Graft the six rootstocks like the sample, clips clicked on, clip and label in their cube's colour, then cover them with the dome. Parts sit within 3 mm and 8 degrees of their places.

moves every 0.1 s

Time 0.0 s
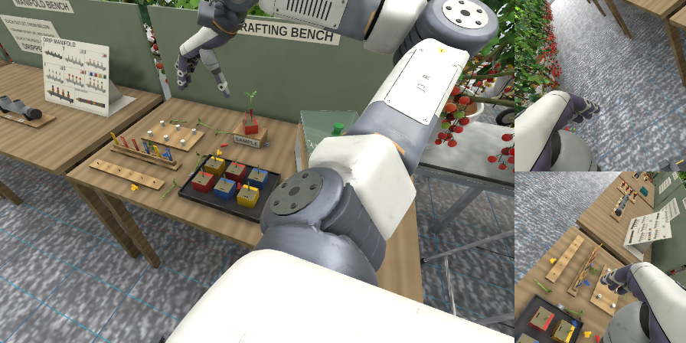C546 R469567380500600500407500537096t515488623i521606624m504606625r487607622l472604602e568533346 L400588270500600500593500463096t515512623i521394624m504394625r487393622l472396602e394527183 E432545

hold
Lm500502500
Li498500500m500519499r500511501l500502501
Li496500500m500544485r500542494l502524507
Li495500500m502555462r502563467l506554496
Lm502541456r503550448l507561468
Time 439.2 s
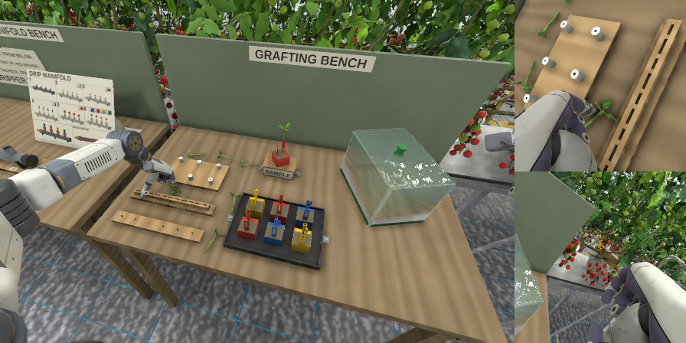C546 R622584325527592529563460567016t517525607i517569608m506543574r490540566l478539560e639568227 L416661384476594476434466433072t515513623i515395624m507457574r490460566l479461560e391585306 E515545

L500497500
L499493501
L499486502
L500480501
L500476500
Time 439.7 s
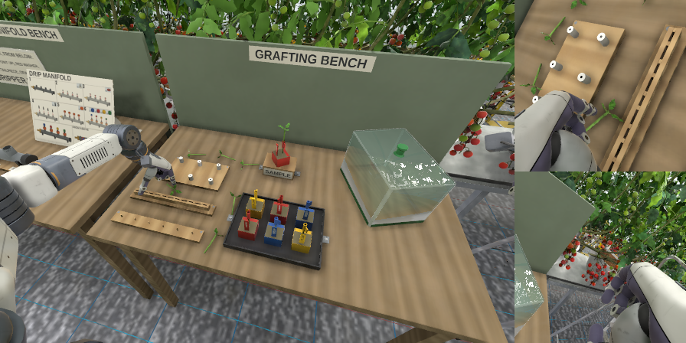C546 R622584325527592529563460567016t517525607i517569608m506543574r490540566l478539560e639568226 L415656384475594476434466433072t515513623i515395624m507457574r490460566l479461560e389583305 E515545

L500476500
L500483500
L500492500
hold
hold
hold
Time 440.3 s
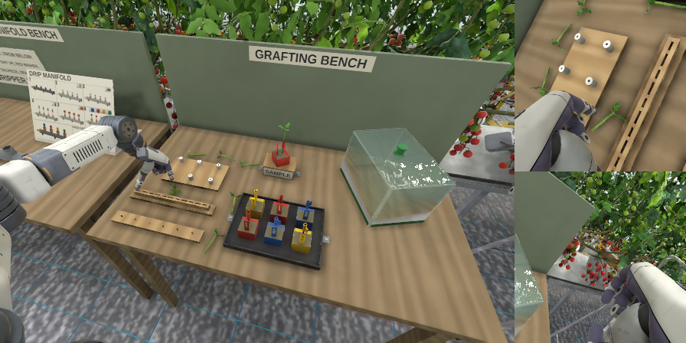C546 R622584325527592529563460567016t517525607i517569608m506543574r490540566l478539560e639568226 L415650384476594476434466433072t515513623i515395624m507457574r490460566l479461560e388581305 E515545

L500496500t500488501i500512501
L501492500500501499500e498494500
L501489502503502499500t500487501i500512500
L501489503505505499500t500490496i500512488
L502492504508507498500t500488489i500513483
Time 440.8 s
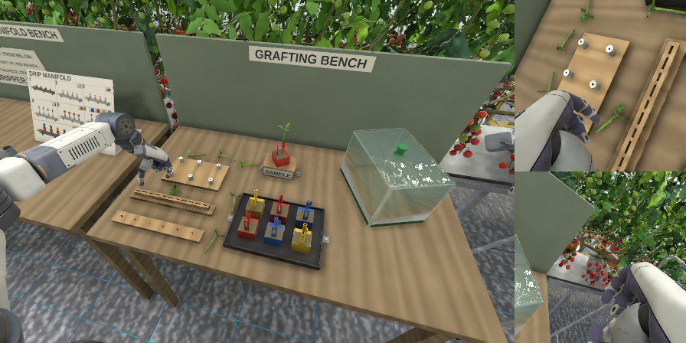C546 R622584325527592529563460567016t517525607i517569608m506543574r490540566l478539560e639568226 L416647385476595480432468434047t515497624i515413623m507457574r490460566l479461560e386579304 E515545

L503495506509509497500t501488483i501511484
L504500508511510497500t501491486i501510493
L504503510512511497500t501489492i502511498
L505507510513512497500t501489497i502512500
L505508511513512497500t501488499i501507500
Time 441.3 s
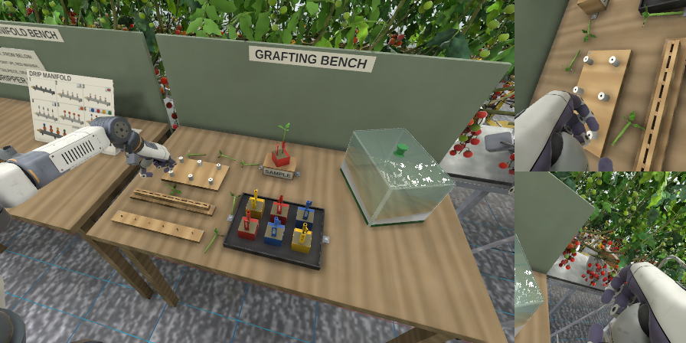C546 R622584325527592529563460567016t517525607i517569608m506543574r490540566l478539560e639568226 L418647389479598501420483443019t517478607i517432608m507457574r490460566l479461560e384580301 E515545

L504510510513512497500i500505500
L504512510512511497500i500503500
L503514508511510497500i500501500
L503516507509509497500t500503500i501504499m500500499r500500498l500499499
L501516505508507498500t500500501i500501500m500500501r499500500l500499500
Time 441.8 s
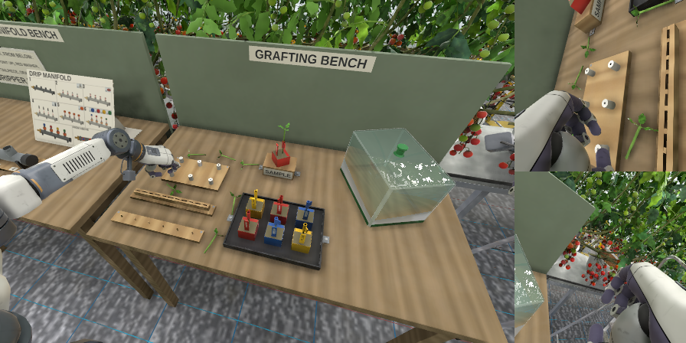C546 R622584325527592529563460567016t517525607i517569608m506543574r490540566l478539560e639568226 L420653395486596522410497456009t517471606i518437608m507457574r490460566l479461560e385585299 E515545

L501516503505505499500t500500499i500501500m499500500
L501514501t500496499i500502499m500500498r500500498l500500498
L501511500501501500500t500499500i500501500m500500501r501500500l500501500
L500506500t500497499i500502499m500500499r500500499l500500499
Lt500499501i500498501m500500502r500500501l500500501
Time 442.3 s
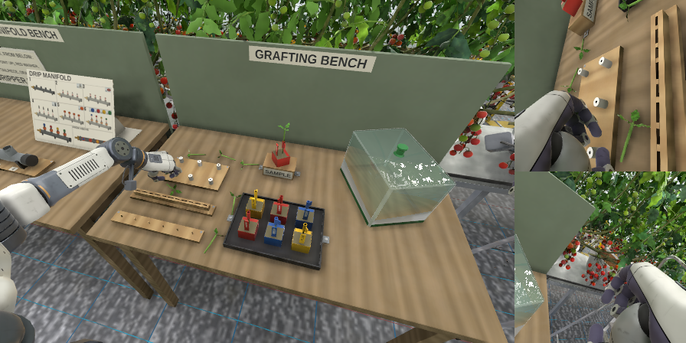C546 R622584325527592529563460567016t517525607i517569608m506543574r490540566l478539560e639568226 L420658396487595528408500460006t517469606i518440607m506457573r490460565l478461559e386589299 E515545

hold
Lt500500501r500500501
hold
L501502499
L502505498499499499500
L503509497498498499500
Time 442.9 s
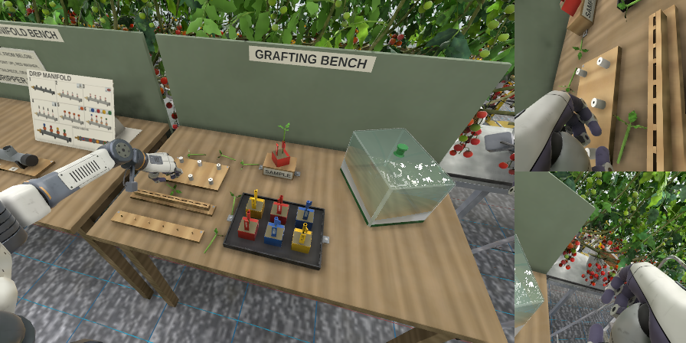C546 R622584325527592529563460567016t517525607i517569608m506543574r490540566l478539560e639568227 L420659395488595527408500460006t517468607i518438608m507457575r490460566l478461559e387589299 E515545

L504511496498498499500
L503513497499498499500
L502513498
L501513499
L501513499e504504503
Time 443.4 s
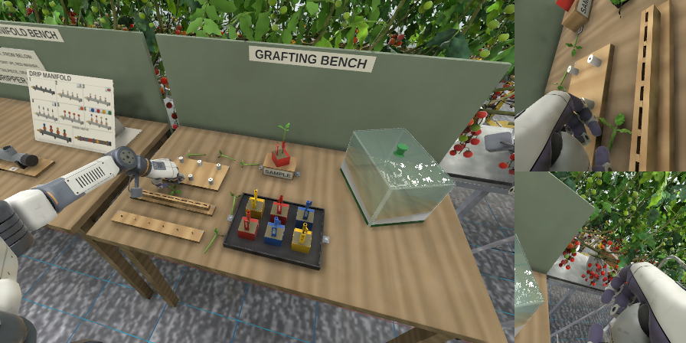C546 R622584325527592529563460567016t517525607i517569608m506543574r490540566l478539560e639568227 L422666394488596525410500457006t517468607i518438608m507457575r490460566l478461559e388592299 E515545

L500512499
L500510500
L500509500
L500506500
L500504500
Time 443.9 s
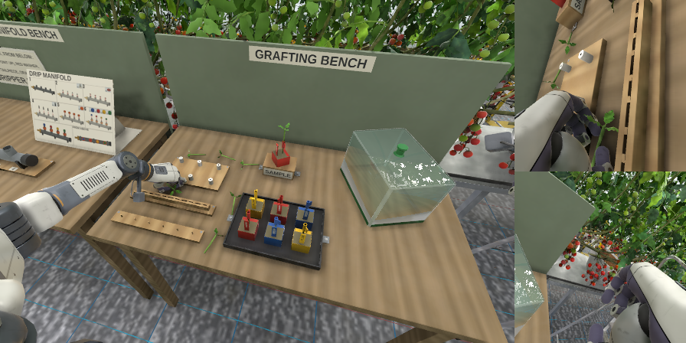C546 R622584325527592529563460567016t517525607i517569608m506543574r490540566l478539560e639568226 L422670394488596526410500457006t517468607i518438608m507457575r490460566l478461559e390593300 E515545

hold
hold
hold
Lt500495500i500505500
hold
Li500505500
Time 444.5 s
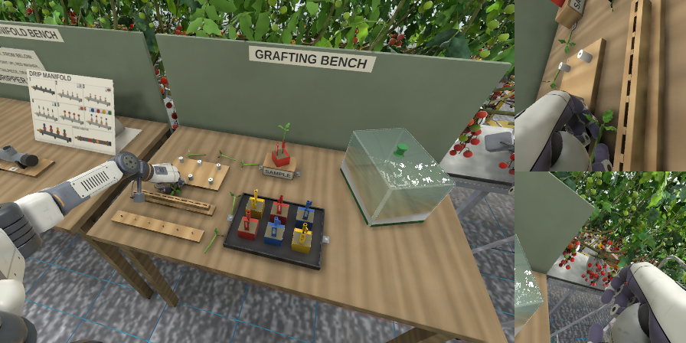C546 R622584325527592529563460567016t517525607i517569608m506543574r490540566l478539560e639568227 L422670394488596526410500457000t517464607i518442608m507457575r490460566l478461559e390594300 E515545

Li501505500
Li501505500
Lt500504500i501505500
L500500500t500501499i500502499m500500499
Lt500499498m500500497r500500498l501500498
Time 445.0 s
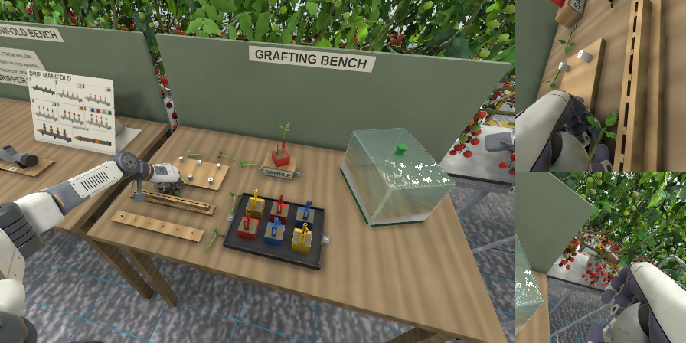C546 R622584325527592529563460567016t517525607i517569608m506543574r490540566l478539560e639568227 L422670394488596526410500457000t517465606i519448608m507457574r490460566l478461559e390594300 E515545

Lt500497499i500501499r500500497
L500499500m500500497l501500497
L500498500m500500497r500500497
L500496500t500498499r500499498l500499498
L500494500i500502499m500500498r500499498
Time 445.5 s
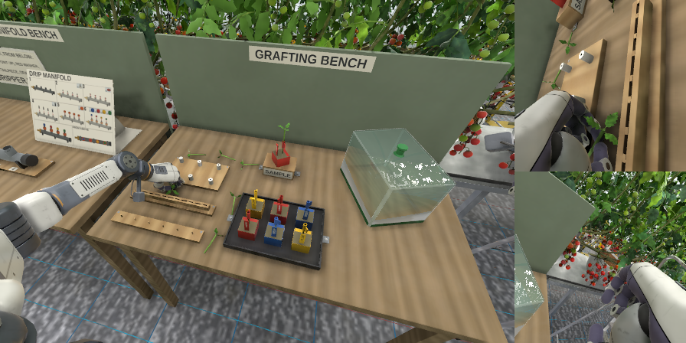C546 R622584325527592529563460567016t517525607i517569608m506543574r490540566l478539560e639568226 L422669394488596526410500457000t517463606i519448607m507457569r490459562l479460556e390593300 E515545

L500492500
L500489500
L500486500i500501500
L500485500t500499500
L500486500
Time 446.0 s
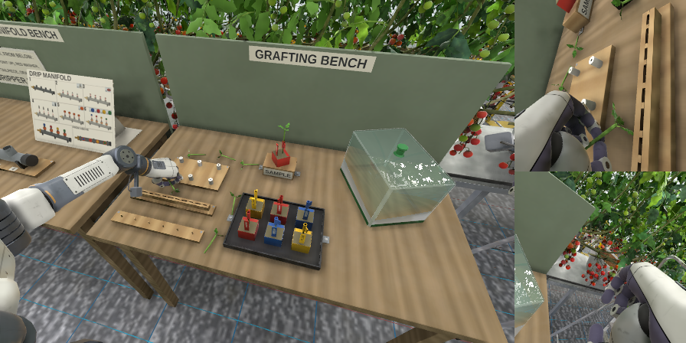C546 R622584325527592529563460567016t517525607i517569608m506543574r490540566l478539560e639568227 L422664394488596526409500457000t517462605i519449607m507457568r490459561l479460555e387591299 E515545

L500490500
Lt500498500
L500499500
hold
Li500502500
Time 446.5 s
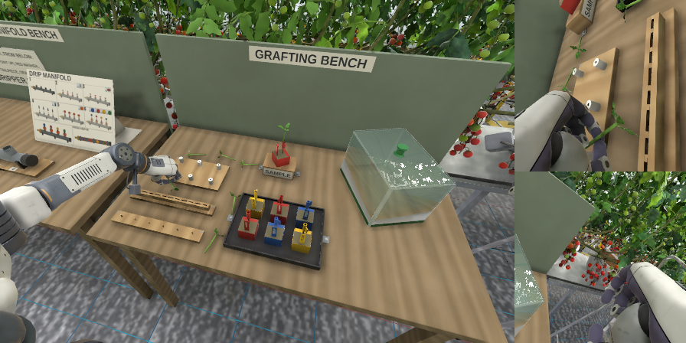C546 R622584325527592529563460567016t517525607i517569608m506543574r490540566l478539560e639568226 L422662394488596526410500457000t517461606i519449607m507457568r490459561l479460555e386589299 E515545

L500499500
L502495499499499499500
L506489498498499498500t501498499i501502498
L517481495494497495500
L530476492489495491500
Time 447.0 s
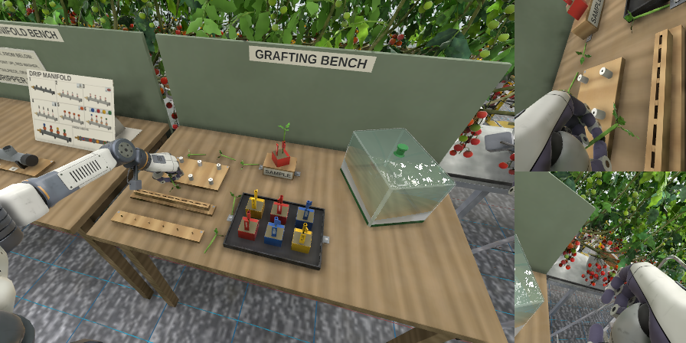C546 R622584325527592529563460567016t517525607i517569608m506543574r490540566l478539560e640568226 L425658393491597522410502456000t517461606i520450607m507457568r490459561l479460555e386588299 E515545

L544473488485493487500e503491509
L555473484483492485500
L560474482482492485500
L562476481482492485500
L562477480483493486500
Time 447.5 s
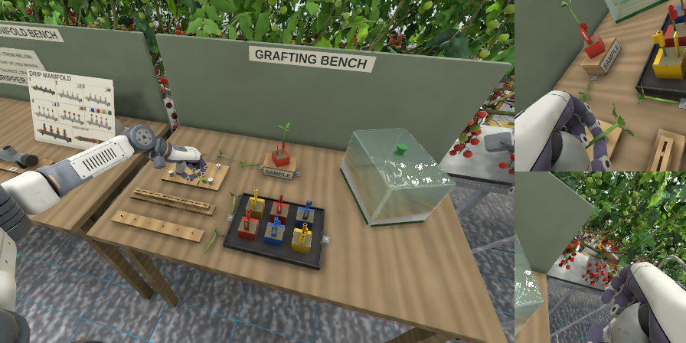C546 R622584325527592529563460567016t517525607i517569608m506543574r490540566l478539560e639568227 L450646384512599496418508444000t518461606i520449607m507457568r490459561l479460555e388586303 E515545

L563478480484493486500e511501511
L562479480484493486500
L562480481484493486500
L562481480484493486500
L563482480484492486500
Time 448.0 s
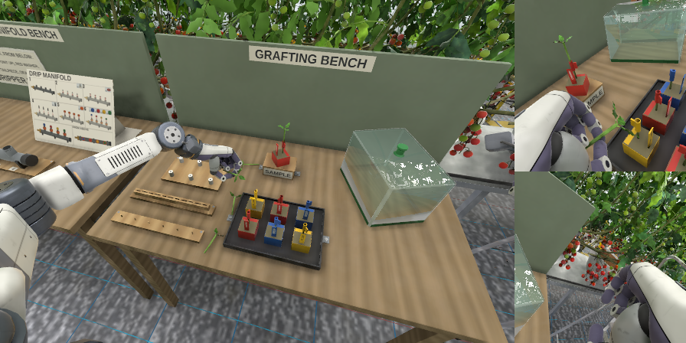C546 R622584325527592529563460567016t517525607i517569608m506543574r490540566l478539560e639568227 L484634373538588471428509431000t518461606i520449607m507457568r490459561l479460555e395588308 E515545

L564484479483492486500
L564486480482492485500e522510511
L562489480482492485500
L557493482482492485500
L544501485485493487500
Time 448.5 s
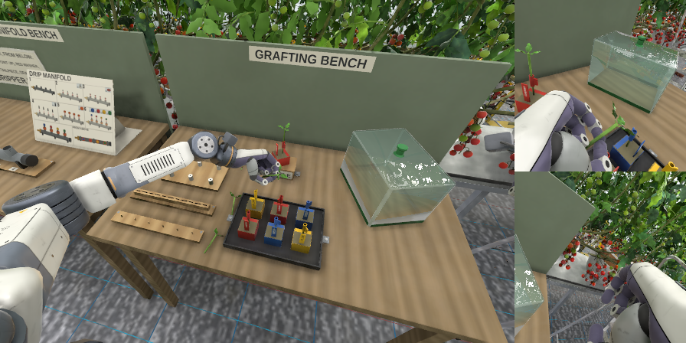C546 R622584325527592529563460567016t517525607i517569608m506543574r490540566l478539560e639568227 L512628364559568456438504422000t518461606i520449607m507457568r490459561l479460555e405594313 E515545

L531507489488494489500
L516511494
L507511498
L502507500
hold
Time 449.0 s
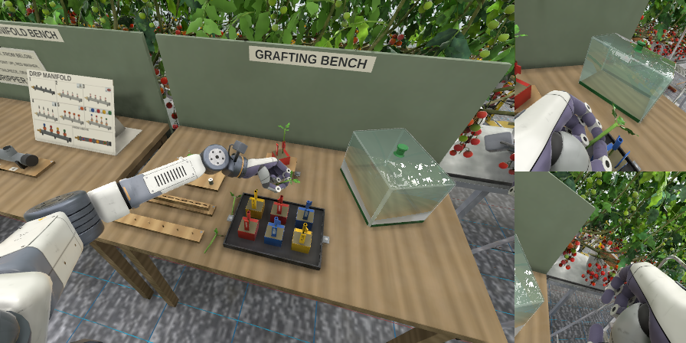C546 R622584325527592529563460567016t517525607i517569608m506543574r490540566l478539560e639568226 L521632361567557453442501418000t518461606i520449607m507457568r490459561l479460555e410600312 E515545

L500500500500500500500
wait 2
L499501500497499497500
L499501500494498496500
L500502500494498496500
hold
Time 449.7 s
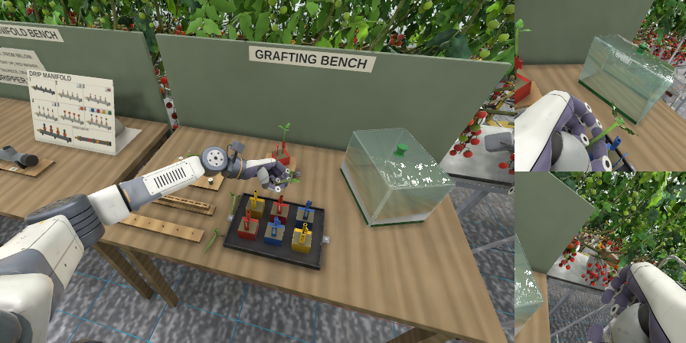C546 R622584325527592529563460567016t517525607i517569608m506543574r490540566l478539560e640568226 L521632361570552451444498417000t518461606i520449607m507457568r490459561l479460555e410602311 E515545

L500502500
L500503500
hold
L500503500
L500503500
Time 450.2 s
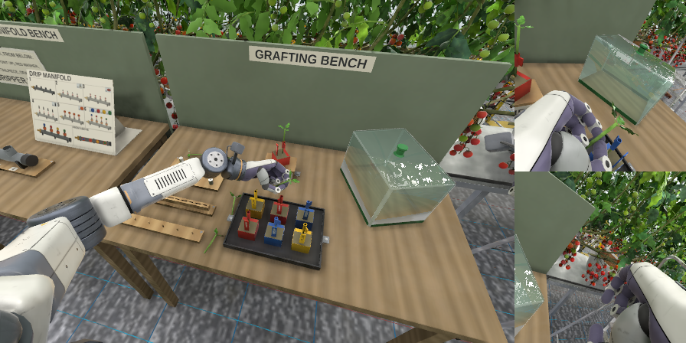C546 R622584325527592529563460567016t517525607i517569608m506543574r490540566l478539560e639568226 L521633361571551451444498417000t518461606i520449607m507457568r490459561l479460555e411602310 E515545

L500505500
L500505500
L500506500
L500506500
L500506500
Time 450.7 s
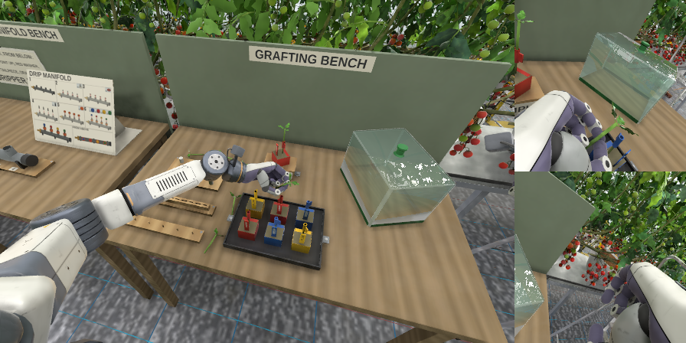C546 R622584325527592529563460567016t517525607i517569608m506543574r490540566l478539560e639568226 L521635361571551451444498417000t518461606i520449607m507457568r490459561l479460555e412604310 E515545

hold
hold
hold
L502495499
L505490497
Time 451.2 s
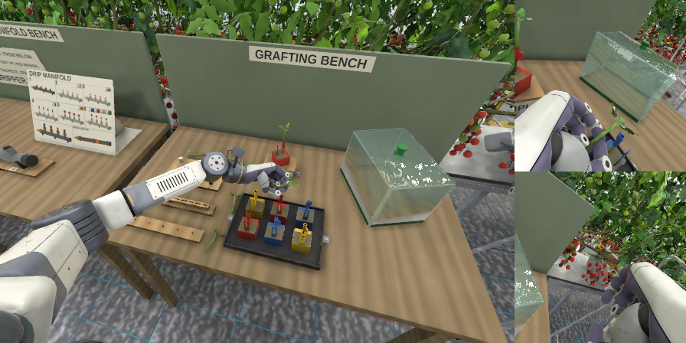C546 R622584325527592529563460567016t517525607i517569608m506543574r490540566l478539560e639568226 L521635360571551451444498417000t518461606i520449607m507457568r490459561l479460555e412604310 E515545

L511485493e498490507
L518484489
L525484485
L530487481
L532492478
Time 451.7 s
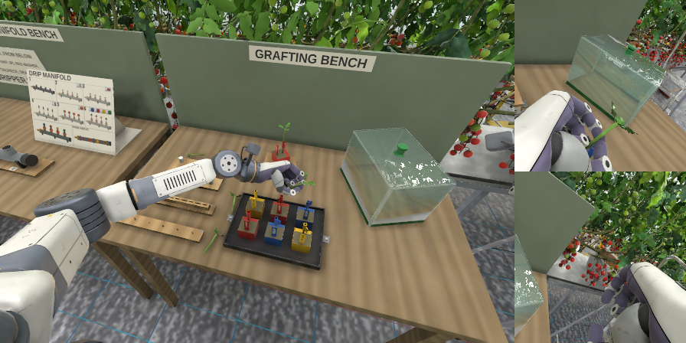C546 R622584325527592529563460567016t517525607i517569608m506543574r490540566l478539560e639568227 L532628354571551451444498417000t518461606i520449607m507457568r490459561l479460555e413600313 E515545

L533495477
L533498477
L533499477
L533501476e519497509
L532503476
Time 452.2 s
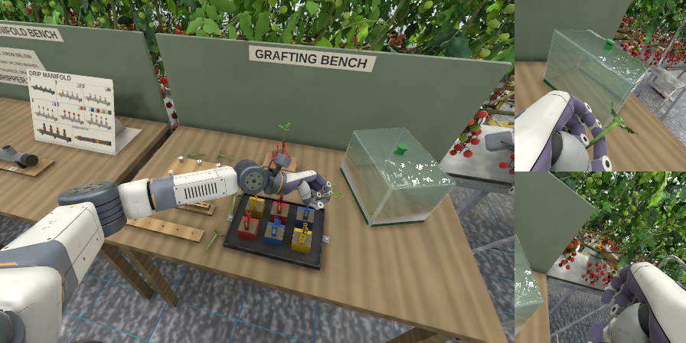C546 R622584325527592529563460567016t517525607i517569608m506543574r490540566l478539560e639568227 L546627344571551451444498417000t518461606i520449607m507457568r490459561l479460555e421599318 E515545

L532505476
L532505476
L531506477
L530507478
L526508480
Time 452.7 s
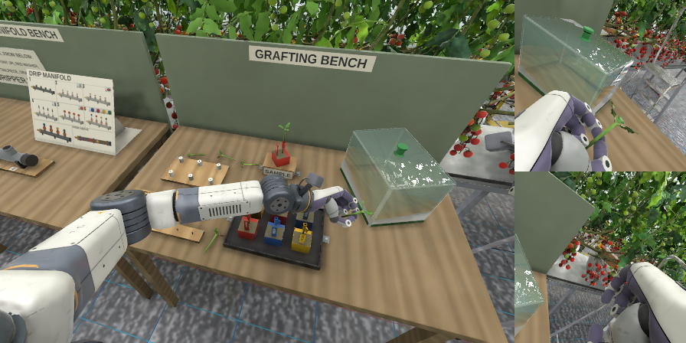C546 R622584325527592529563460567016t517525607i517569608m506543574r490540566l478539560e639568227 L561630332571551451444498417000t518461606i520449607m507457568r490459561l479460555e432604317 E515545

L522507483
L516506487
L511504491
L506502495
hold
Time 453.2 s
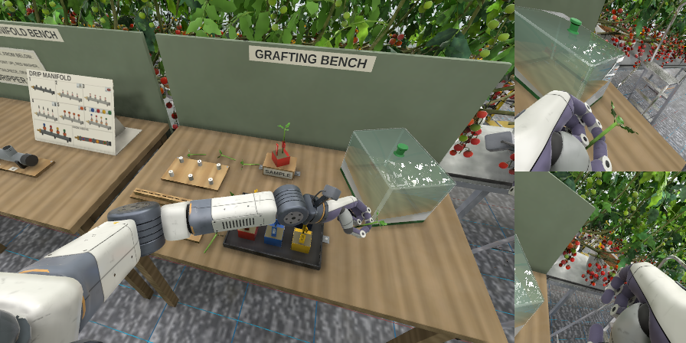C546 R622584325527592529563460567016t517525607i517569608m506543574r490540566l478539560e639568227 L569633326571551451444498417000t518461606i520449607m507457568r490459561l479460555e439610314 E515545

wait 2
L500497500
L501495499501500501500
L502495498504501503500
L505498496506503505500
L508505494509504507500
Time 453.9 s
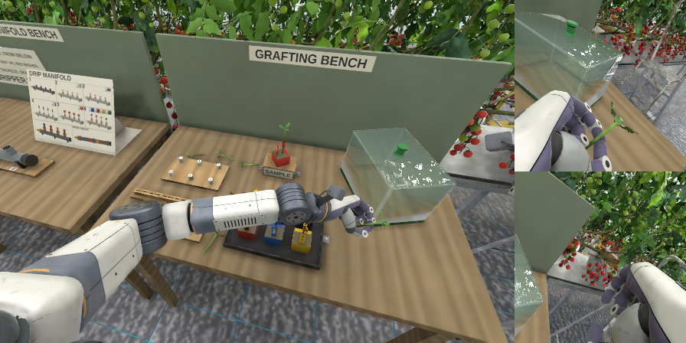C546 R622584325527592529563460567016t517525607i517569608m506543574r490540566l478539560e640568227 L569631326568555452443500418000t518461606i520449607m507457568r490459561l479460555e440609315 E515545

L511514492512505508500
L513523489513506509500e518498502
L514528488514506510500e521499501
L515532487514506511500
L515535487515506511500
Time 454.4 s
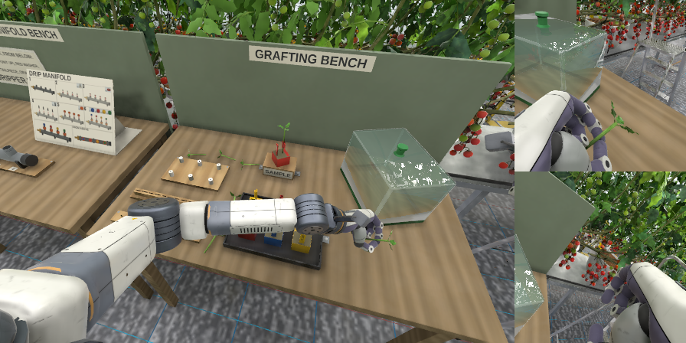C546 R622584325527592529563460567016t517525607i517569608m506543574r490540566l478539560e639568227 L575643321554574460435507424000t518461606i520449607m507457568r490459561l479460555e450608316 E515545

L514537487514506511500
L513538488514505510500
L511537490512505509500
L509535492511504508500
L506531495508503505500e515504492
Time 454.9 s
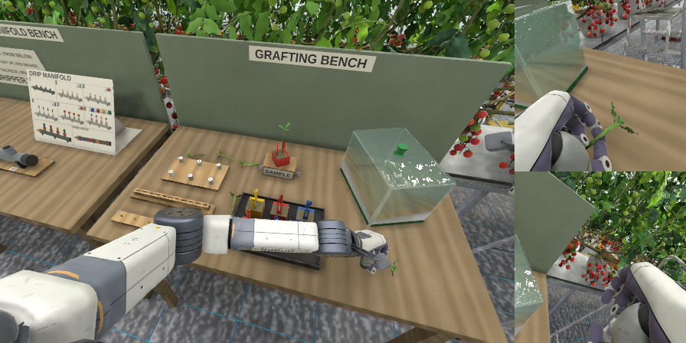C546 R622584325527592529563460567016t517525607i517569608m506543574r490540566l478539560e639568227 L580661316538589474427511433000t518461606i520449607m507457568r490459561l479460555e461612312 E515545

L504527496505502503500e510504493
L501520499
L500514499
L499507500
hold
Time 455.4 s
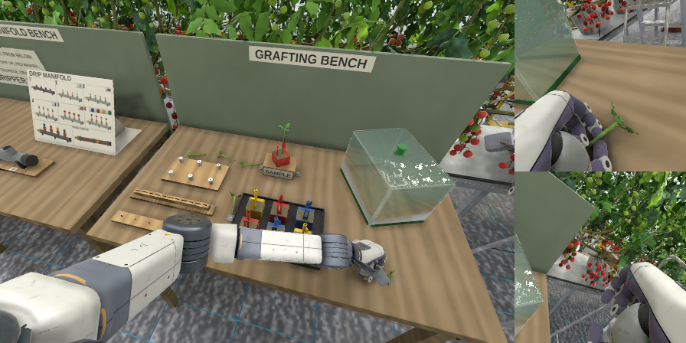C546 R622584325527592529563460567016t517525607i517569608m506543574r490540566l478539560e639568226 L581670315535591477425512434000t518461606i520449607m507457568r490459561l479460555e464614309 E515545

hold
hold
Lt500499500i500501500
Lt500505501i499493501m500500502r500500502l500500501
Lt500510500i499486501m500500505l500502503
Lt500512502i498485500m499500505l500501504
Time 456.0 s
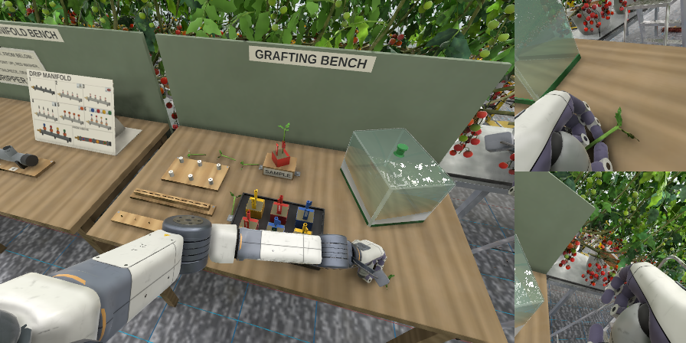C546 R622584325527592529563460567016t517525607i517569608m506543574r490540566l478539560e639568226 L581670315535591477426512434000t517465606i519443608m507457571r490459562l479460556e464614309 E515545

Li498490500r500500502
Lt500505500
L500501500m500500501r500500502
hold
Lt499502500r500501502
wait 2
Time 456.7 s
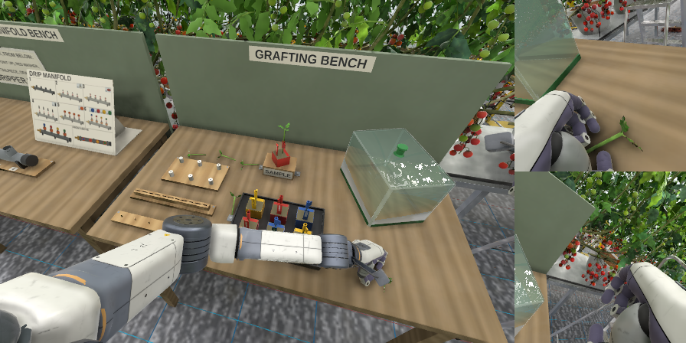C546 R622584325527592529563460567016t517525607i517569608m506543574r490540566l478539560e639568227 L581670315535591477426512434015t517474606i517433608m506457574r490460566l478461559e464614309 E515545

hold
L500499500t499501501
L500497500
L500493500
L500487500
L500482500t501499500
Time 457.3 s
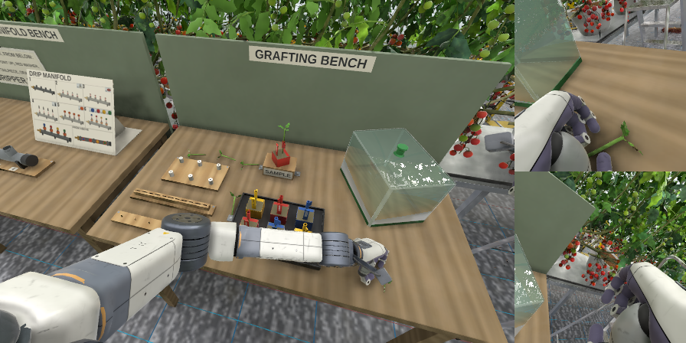C546 R622584325527592529563460567016t517525607i517569608m506543574r490540566l478539560e639568226 L581667315535591477426512434015t517475607i517433608m506457574r490460566l478461559e463613310 E515545

L500479500
L501479500
L501480500
L500484500
hold
